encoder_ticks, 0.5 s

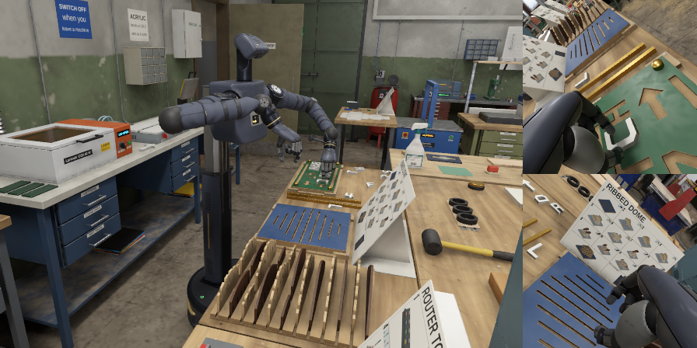R joints 82 86 -71 134 77 -67 34, 426 -290 271, 0 0 -100, 96 29 0, 19, tips 15 23 125, 15 71 125, 6 44 74, -10 40 66, -21 39 59. L joints 53 71 -81 117 95 -37 -43, 395 205 58, 2 -7 -100, -27 96 -8, 10, tips 15 -29 124, 15 -64 125, 7 -45 67, -10 -41 59, -22 -41 54. Torso joints 779. Base. Camera 961 -1477 653, -46 83 -32, 87 49 2
2979,3026,1240,3576,2925,1289,2439,19,15,23,125,15,71,125,6,44,74,-10,40,66,-21,39,59,2650,2859,1124,3383,3128,1624,1560,10,15,-29,124,15,-64,125,7,-45,67,-10,-41,59,-22,-41,54,779,0,0,2048

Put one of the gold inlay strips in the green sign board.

2979,3026,1240,3576,2925,1289,2439,20,15,22,124,15,71,125,6,44,74,-10,40,66,-21,39,59,2659,2869,1132,3397,3134,1610,1569,10,15,-28,124,15,-65,126,7,-44,73,-10,-40,65,-21,-39,59,779,0,0,2048
